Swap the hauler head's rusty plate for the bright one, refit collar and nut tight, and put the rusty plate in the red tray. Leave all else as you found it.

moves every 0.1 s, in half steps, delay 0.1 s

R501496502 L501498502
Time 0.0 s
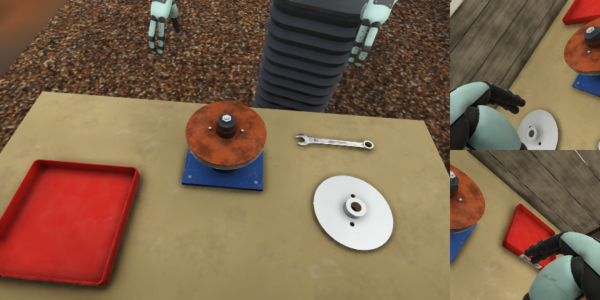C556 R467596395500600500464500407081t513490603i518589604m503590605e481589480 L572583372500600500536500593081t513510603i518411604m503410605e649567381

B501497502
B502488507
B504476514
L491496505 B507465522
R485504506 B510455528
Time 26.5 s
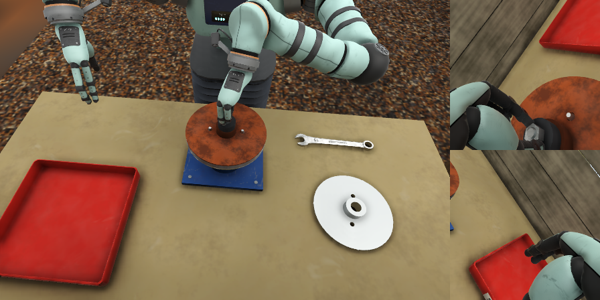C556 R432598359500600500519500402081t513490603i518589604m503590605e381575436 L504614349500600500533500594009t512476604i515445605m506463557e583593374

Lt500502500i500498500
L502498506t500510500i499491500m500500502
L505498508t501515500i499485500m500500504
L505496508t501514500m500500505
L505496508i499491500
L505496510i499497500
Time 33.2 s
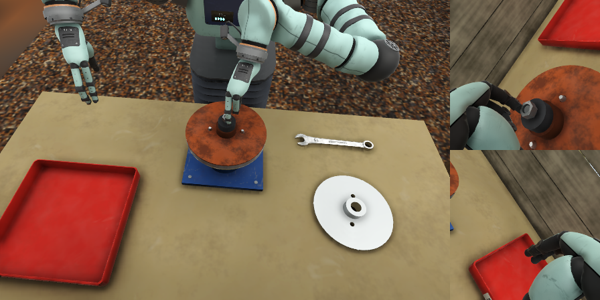C556 R432598358500600500519500402081t513490603i518589604m503590605e381575436 L509613356500600500533500594037t513492604i512421605m506463562e589591375

L497496512i501510500
L487496509i501508500
L480496505i502506501
L474496504
L472498500i502497501
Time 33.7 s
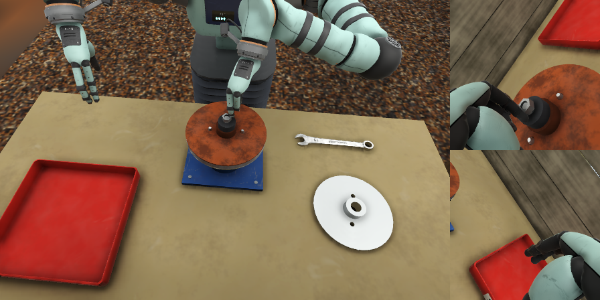C556 R432598359500600500519500402081t513490603i518589604m503590605e381575436 L508613357500600500533501595028t513492604i512438604m506463562e586589374

L475500494i501492501
L483500489i501489501
L497498488i500487501
L509498491i500489500
L518496497i499491499e510512501
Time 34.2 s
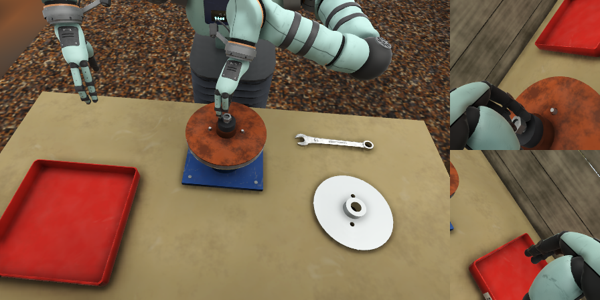C556 R431598358500600500519500402081t513490603i518589604m503590605e381575436 L503613355500600500533500594032t513492604i515432606m506463562e583590374

L522496500i499494499e512512503
L516498501
L510496501500498500500i498502500
Li498505501
Li498507501
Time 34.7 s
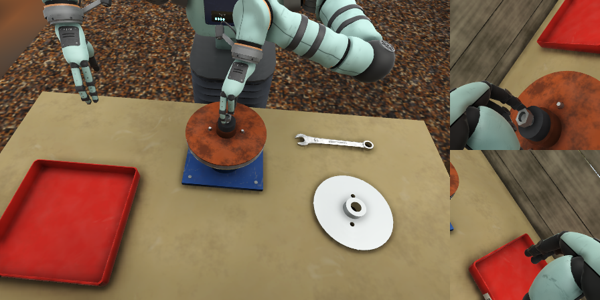C556 R432598359500600500519500402081t513490603i518589604m503590605e381575436 L506613355500600500533500594037t513492604i514421605m506463562e586591374

Li498509501
Li498510500
Li498512500
Li499513500
Li500513500
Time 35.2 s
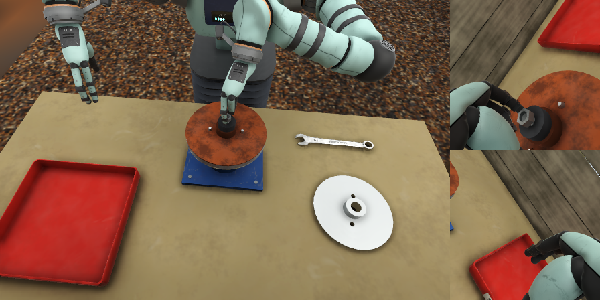C556 R431598358500600500519500402081t513490603i518589604m503590605e381575436 L506613354500600500533500594036t513492604i512423605m506463562e586591374

Li501514500
L507496508i501515500
L515496511i501516500
L521496512i502517500
L519494515i503517500
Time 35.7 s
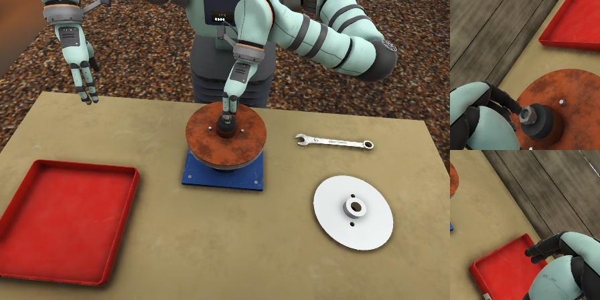C556 R432598358500600500519500402081t513490603i518589604m503590605e381575436 L507613354500600500533500595035t513492604i510425605m506463562e587591374

L509496517
L499496514
L492498507i500493500
L486498503i500489500
L482496501
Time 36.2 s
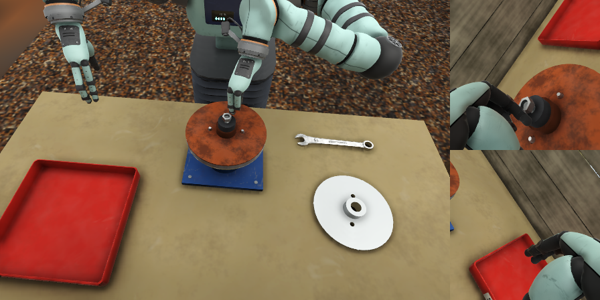C556 R432598359500600500519500402081t513490603i518589604m503590605e381575436 L509613357500600500533500594028t513492604i513439605m506463562e588590374

L478496500i500488501
L478498496i500486501
L481500491i500483501
L489502487i499483500
L501500488i499486499
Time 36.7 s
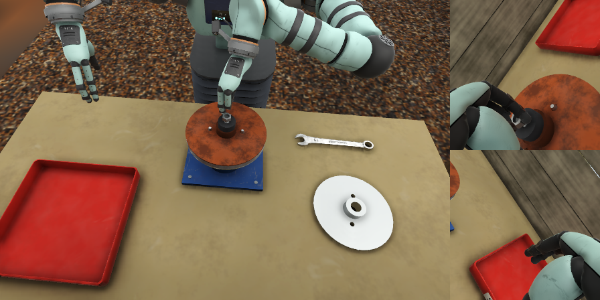C556 R431598359500600500519500402081t513490603i518589604m503590605e381575436 L503612357500600500533500594030t513492604i514434606m506463562e583589373

L514496495i499498499
L520494501i500505500
L522496504i500507501e516512505
L525498506i500507501e518512505
L523498508i500510501
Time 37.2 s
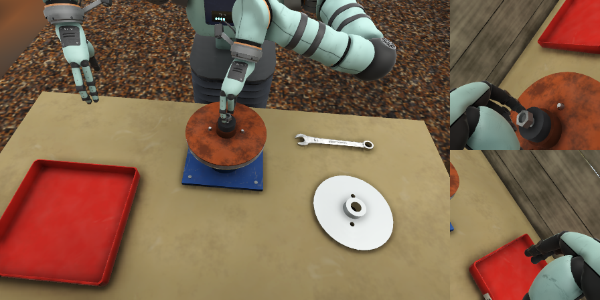C556 R432598359500600500519500402081t513490603i518589604m503590605e381575436 L507613355500600500533500594037t513492604i512421605m506463562e587591374

L519496513i501512501
L511496515i502512500
L501496514
L493498509
L486498505i500499500
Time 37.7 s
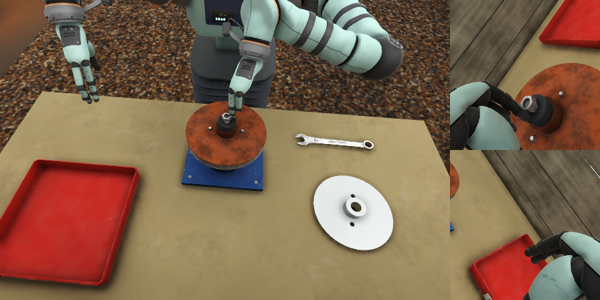C556 R432598359500600500519500402081t513490603i518589604m503590605e381575436 L510612357500600500533500594031t513492604i513434605m506463562e589590375

L480498501i500496500
L476498498i500493501
L478500496i500490501
L483502491i500487501
L493500488i499487500
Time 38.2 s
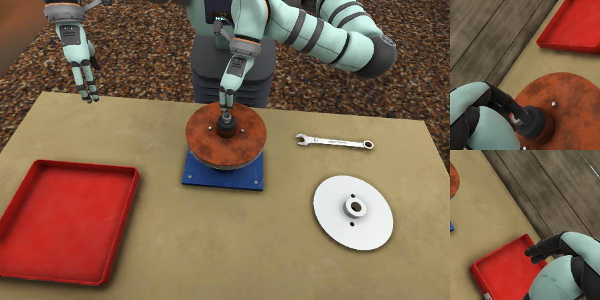C556 R431598359500600500519500402081t513490603i518589604m503590605e381575436 L504612357500600500533500594029t513492604i514436605m506463562e583590373

L503498490i499490500
L512496495
L518494501i500502500
L520496497i500505500
L517498485i500507500
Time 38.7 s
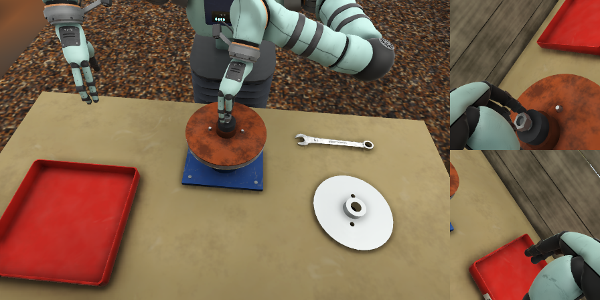C556 R432598359500600500519500402081t513490603i518589604m503590605e381575436 L505612355500600500533500594036t513492604i513423605m506463562e585590374

L509498481t500504500i500504500e502520502
L497498484
L489500487i500498500
L487500489i500498500
L491498493
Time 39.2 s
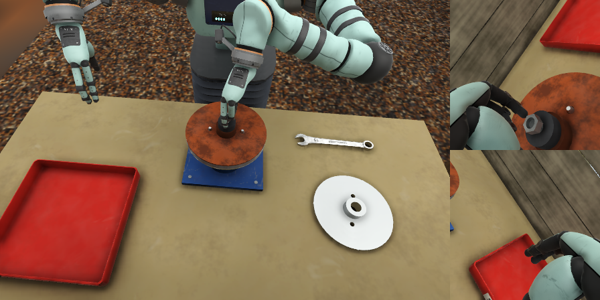C556 R432598359500600500519500402081t513490603i518589604m503590605e381575436 L505613350500600500533500594038t513495604i513427605m506463562e583593374

L498498498
L502502500
L502508502
L502512502
L502514502
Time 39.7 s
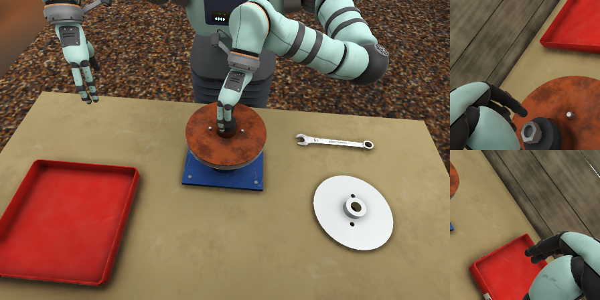C556 R432598359500600500519500402081t513490603i518589604m503590605e381575436 L504614349500600500533500594038t513496604i513426605m506463562e583594374

L502510502
hold
L502498504
Lt500496500i500502500
Lt500493500i500505500
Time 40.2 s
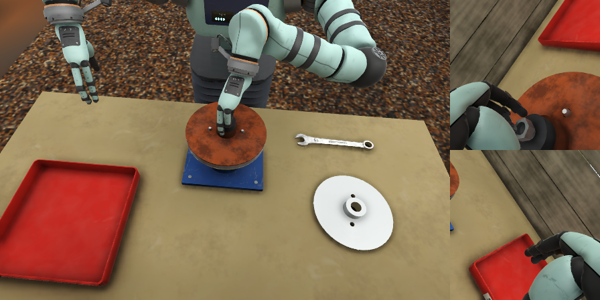C556 R432598359500600500519500402081t513490603i518589604m503590605e381575436 L504617349500600500533500594038t513496604i513426605m506463562e583596374

Li500505500
Lt500495500i500505500
Lt500495500i500505500
Li500505500
Lt500497500i500505500
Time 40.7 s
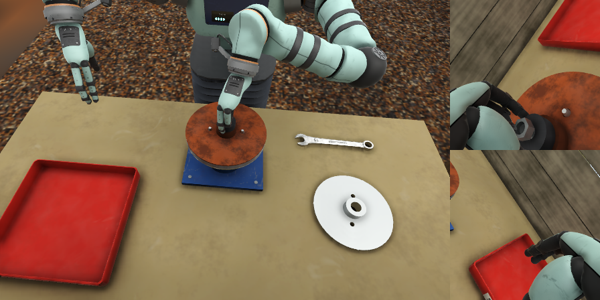C556 R432598359500600500519500402081t513490603i518589604m503590605e381575436 L504617349500600500533500594027t512488604i513433605m506463562e583596374

Lt500497500i500505500
Lt500496500i500499500
Lt500497500i500503500
Lt501489499i501511498m500500498
Lt501483497i502520496m500500497
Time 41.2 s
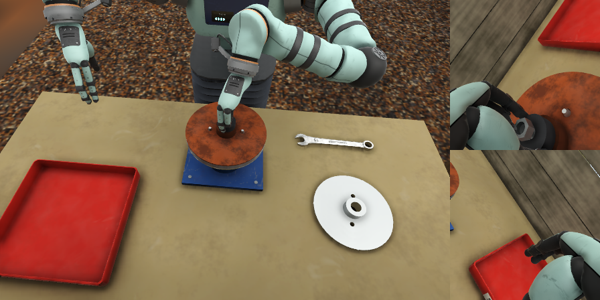C556 R432598359500600500519500402081t513490603i518589604m503590605e381575436 L504617349500600500533500594023t513485604i513435605m506463562e583596374

Lt501481496i502521495
L502492502t501479495i502521494m500500497
L502488502m500500497
L502484502
L502480502m500500497
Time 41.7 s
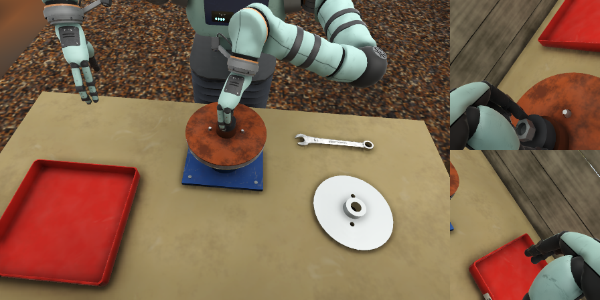C556 R432598359500600500519500402081t513490603i518589604m503590605e381575436 L504616349500600500533500594021t513484604i512438605m506463558e583595374

L502476504
L502472504
L502470502m500500498
L502468502
L502470502
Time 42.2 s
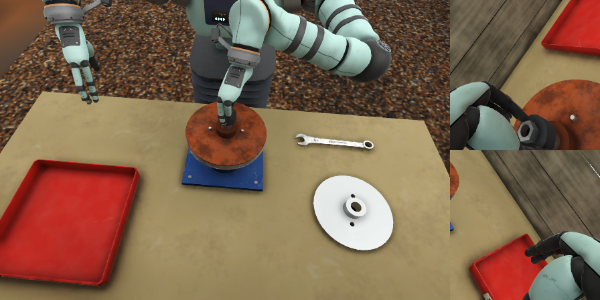C556 R432598359500600500519500402081t513490603i518589604m503590605e381575436 L504610349500600500533500594021t513484604i512438605m506463555e583589373

L502474504m500499498
L502482504
hold
hold
hold
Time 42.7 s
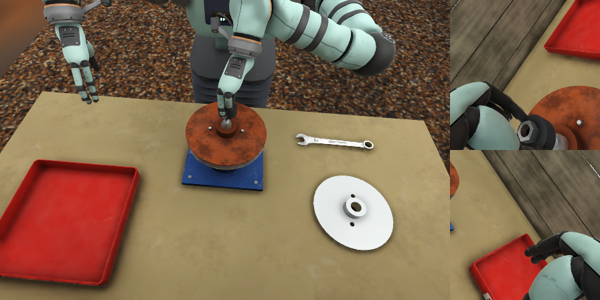C556 R432598359500600500519500402081t513490603i518589604m503590605e381575436 L504606349500600500533500594022t513484604i512438605m506462553e582586373

L502496502
hold
Ri501500500m501500500
Ri502500500
Rm502500500
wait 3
Lt500479495
Rt500504501i500492501m500495500 L518496503e510512503
Rt500510501m500489500 L548496502e539516509
Rt500511501m500489500 L578496502e567516517
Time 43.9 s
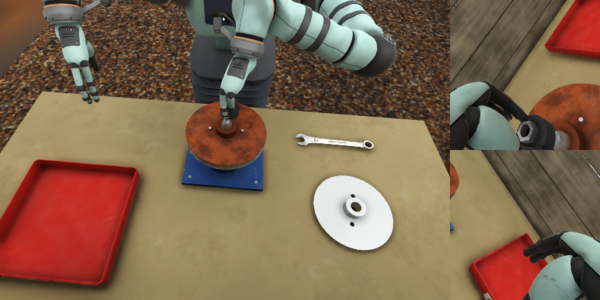C556 R431598359500600500519500402081t513491604i520585605m505587605e381575436 L506605349500600500533500594022t512484604i512438605m506462553e583587373

Rt500506500i500495500m500495500 L598496503
R516496501t499500500i500499500 L608496502
R542500497t500506501i500495501m500496500 L610498502
R568506493t500501500i500499500m500498500 L608508502e588526552
R581508490500502500500t500506500i500498500m500498500 L602524502e581540558
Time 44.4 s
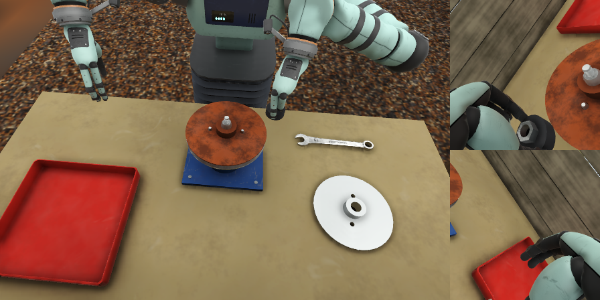C556 R438599358500600500519500402064t512501605i520578606m505578605e382576432 L534606349499600499533501594022t512484604i512438605m506462553e607590382

R585508490t500512500i500495500m500496500 L586550502e566552557
R588508492t500499500i501500500m500501500 L560576502e544564551
R588508491i500501500m500501500 L532594502e523576542
R586506492 L512600503e507578536
R586508492 L502604504
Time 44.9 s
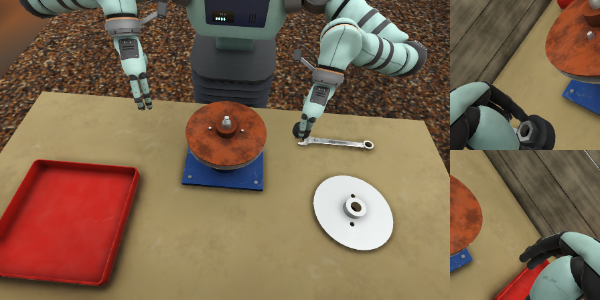C556 R464602354500600500518501402062t513503605i520577606m505577605e395580409 L551628349500600500533500594022t511484604i512438605m506462553e623610399

R585510490 L500604502
R585508490 L500598502
R586508492498500500500 L500582504
R584508492 L498562504
R584508492e573508455 L498540502
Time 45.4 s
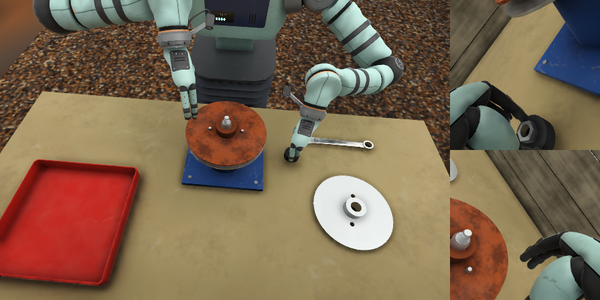C556 R485605351499600500518500402063t513502605i520577606m505578605e409579395 L551652349500600500533500594022t511484604i512438605m506462553e622624406

R574506493e567510463 L498520502t500488498i502511498
R556504496 L498506502t500499500i500501500
R540502499 Lt500501500i500499500
R532502500500502498500 Lt500502500i500499500
R524502498 Lt500502500i500499500
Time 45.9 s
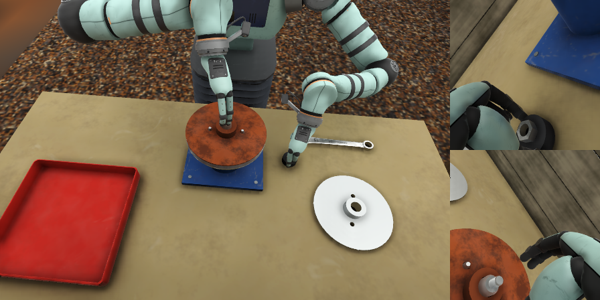C556 R502607349499600500518500402063t513502605i520577606m505578605e425579387 L551657349500600500533500594024t511486605i512436605m506462553e621627409

Lt500503500i500498500
L498486502t501505500i500495500m500500501
L498466502t501509500i500490500m500501504
L498448502t501511500i501488500m500502506
L500436502m500502506e500474476
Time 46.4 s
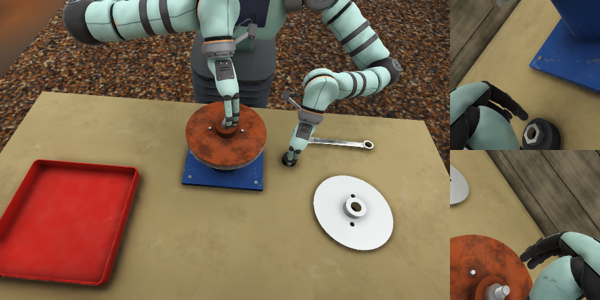C556 R504607349500600500517500401063t513502605i520577606m505578605e428579386 L551651349500600500533500594037t512494605i512427605m506463556e622624406

L500442502m500500505
L498470502m500500504
hold
hold
hold
hold
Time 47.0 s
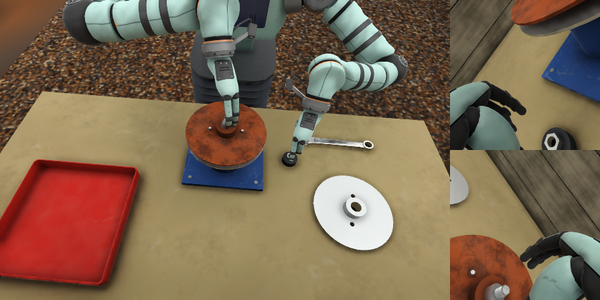C556 R504607349500600500517500401063t513502605i520577606m505578605e428579385 L551644349500600500533500594044t512500605i513422605m506464562e622621404

L498496502
R496498502 L496496500
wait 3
Lm500500501
Lt500502500i502497500m499499509
Lt500506500i504493500m498491526
Lt500509499i505491499m499468539
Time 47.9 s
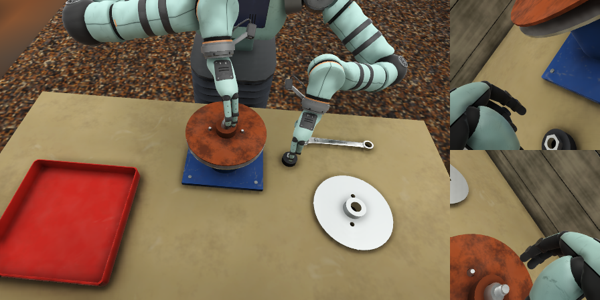C556 R504608349500600500517500401063t513502605i520577606m505578605e428579386 L550644349500600500533500594045t512501605i514421605m505464566e622621403

Lt501509499i505493500m500455535
Li504495499m501455519
Lm502471504
Lt500501500m501486500
hold
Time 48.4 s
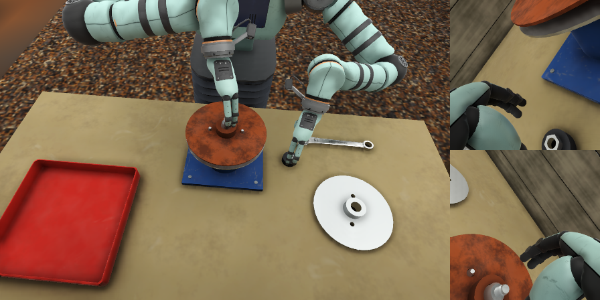C556 R504608349500600500517500401063t513502605i520577606m505578605e428579386 L550644349500600500533500594081t513510603i520411604m505414605e622621403

Lm500498500
R498508502 L506496496500496500500t500495501i500509501m500506500
R498532504 L522494478500484500500t500490501m500512499
R498550504498498500500 L537492463500474500500t500491501m500511500
R498554502 L545492457500470500500t500494500i500504500m500505500
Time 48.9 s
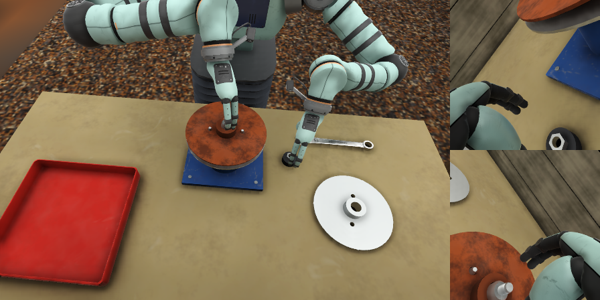C556 R504611349500600500517500401063t513502605i520577606m505578605e427581386 L553643346500600500528500596077t513506604i520418605m505416605e622620403

R498546502t500503500i500496500m500495500 L549492454500470498500t500497500m500501500
R498532504 L551492452498468498500t500490501i500507501m500505500
R498520504m500495500 L549492452498468500500t500498500i500501500m500501500
Rt500503500i500497500m500495500 L549490454500468500500
Rt500503500i500496500m500495500 L549490454500468498500
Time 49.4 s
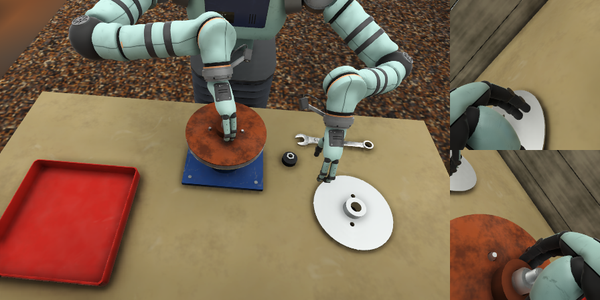C556 R504622349500600499518500402057t513504605i520574606m505573605e426589386 L566642333499600500499500600059t513496605i520425606m505424605e623617402

Rm500495500 L549490452498468498500
Rt500503500i500496500m500495500 L547492452498468498500
Rt500503500i500496500m500499500 L545492455498468498500
Ri500496500 L541492461498472498500
Rt500503500i500495500m500501500 L530492470500480500500
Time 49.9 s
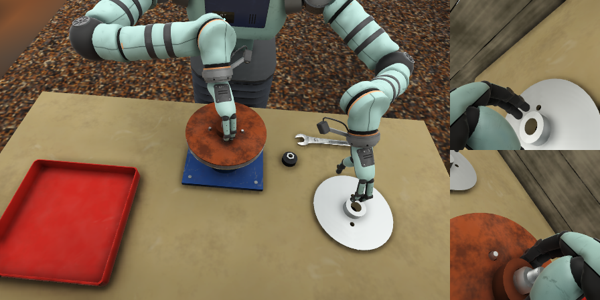C556 R504623349500600500518500402048t513508605i520568606m505568606e426589386 L581641318500600500466500594063t513498604i520422605m505423605e619614397

Rt500503500i500495500 L522494478500484500500
Rt500504500i501500500 L519494483498486498500
Rt500504500 L513494489498490498500
R498494502t500505499i500496499m500497499 L506494496
R498492502t501519497i499487498m500490498
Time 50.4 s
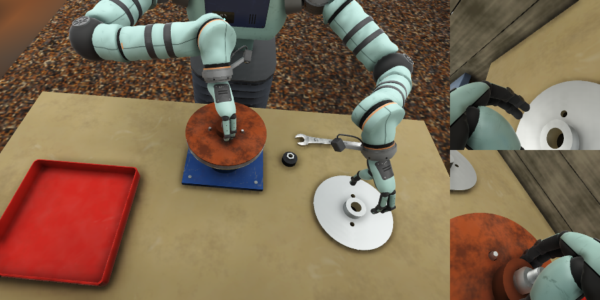C556 R504623349500600500518500402045t513511605i520567606m505569606e426589386 L587640313500600500454500589063t513498604i520422605m505423605e617613394

R498492502t503533490i498480495m500483495
R500492502t504537487i498478494m499481494
R500490504t504539486i497477494m499481494
R500488504
R500486502
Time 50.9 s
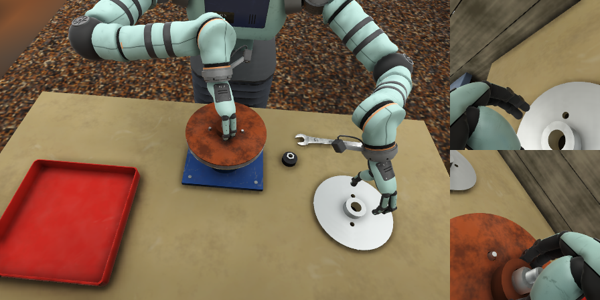C556 R503622349500600500518500402039t513513605i520565605m504565605e426589386 L587640312500600500454500589063t513498604i520422605m505423605e617613394

Rm501483495
R500486504
hold
R498486504
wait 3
L498494506
hold
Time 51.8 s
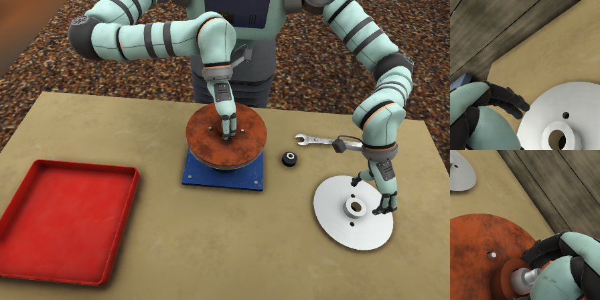C556 R504622349500600500518500402039t513513605i520565605m504565605e426588386 L587640312500600500454500589063t513498604i520422605m505423605e617613395

hold
hold
R498486504 L498522500
R498482504 L496546496
R500480504 L498554498500498500500
R500478504 L498550500t500497500i500503500m500503500
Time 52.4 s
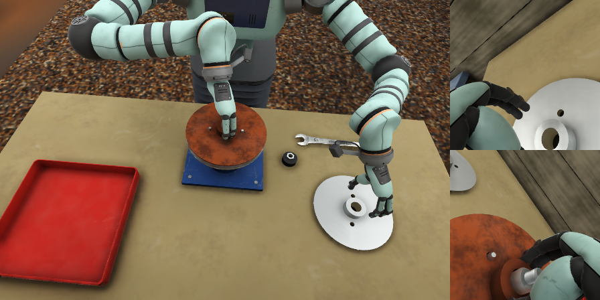C556 R504621349500600500518500402039t513513605i520565605m504565605e426588386 L586647311500600500454500589063t513498604i520422605m505423605e616617395

R498476504 L498538502t500494500i500505500m500505500
R498472504 L500524504i500505500
R500458504 L500510504t500495500i500505500m500505500
R500458504 Lt500495500i500505500m500505500
R500464504 Lt500495500i500505500m500505500
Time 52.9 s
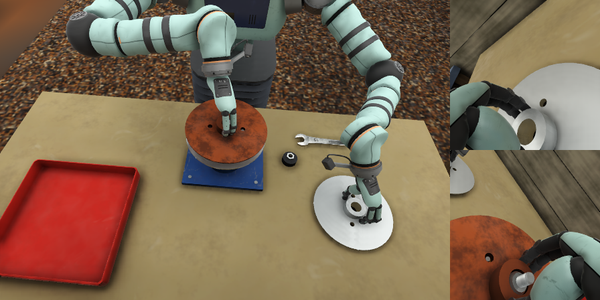C556 R503616349500600499518499402036t511515605i520564605m504563605e426584386 L586656311500600500453500588052t513493604i520428605m505428605e615619396

R500474506t504527487i499482495m500483494e504504498 Lt500495500i500505500m500505500
R500476498t503523488i499486495m500490497e504504498 Lt500496500i500501500m500502500
Rt502513495i499488497m500493499e502496500 L498498500t499500500m500499500
R498488502t502513493i498486495m500494499 Lt501486498i499506499m500506498
R498482504t498486508i501504503m501507506 Lt502471493i499514498m500513496
